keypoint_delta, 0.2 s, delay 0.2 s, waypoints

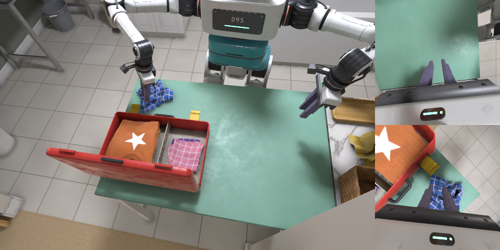R -276 853 668, -20 98 -9, -41 0 91, 31. L 364 770 488, -20 98 4, 19 0 98, 26. Base. Camera 932, -8 86 50, 100 9 0

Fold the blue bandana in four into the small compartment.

R497509500497499495491499492 L499500499502500502502500502 B500500500
